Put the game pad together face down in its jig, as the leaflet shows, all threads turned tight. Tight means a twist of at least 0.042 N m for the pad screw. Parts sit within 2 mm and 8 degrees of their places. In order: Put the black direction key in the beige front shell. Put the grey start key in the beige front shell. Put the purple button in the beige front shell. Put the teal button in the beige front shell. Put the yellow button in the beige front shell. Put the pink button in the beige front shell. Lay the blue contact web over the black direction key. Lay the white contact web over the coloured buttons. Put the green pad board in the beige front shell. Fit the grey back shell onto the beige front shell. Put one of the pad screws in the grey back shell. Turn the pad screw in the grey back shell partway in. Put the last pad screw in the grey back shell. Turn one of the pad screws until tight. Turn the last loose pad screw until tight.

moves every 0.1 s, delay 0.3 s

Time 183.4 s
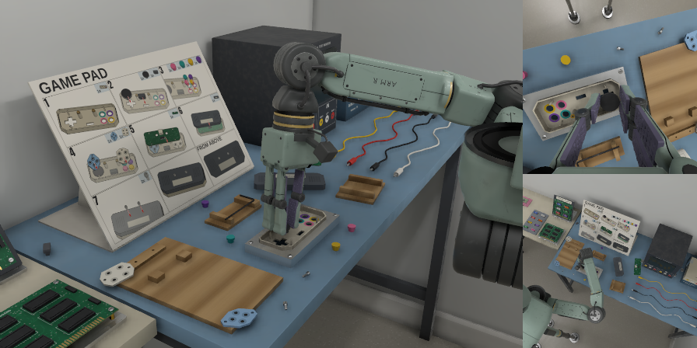C524 R510606446492598483426482435029e603568461

R500506500501500501500
hold
hold
R500500500500500499510
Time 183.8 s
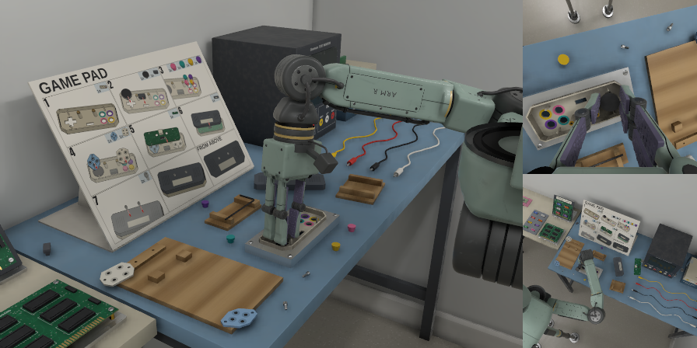C524 R511611447492598483426482435029e604570461

R500500500500500499504
R500500500500500500500
hold
hold
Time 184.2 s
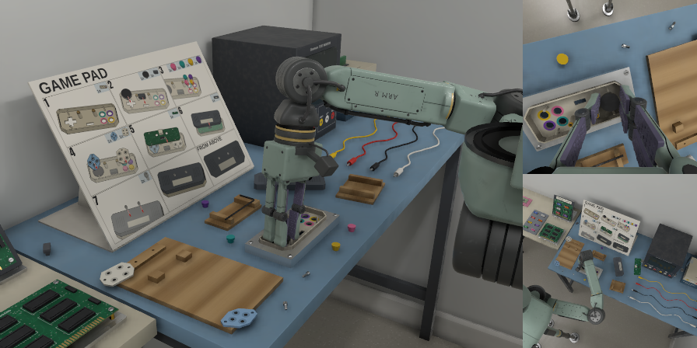C524 R511611447492598483426483434032e604570461

hold
hold
hold
hold
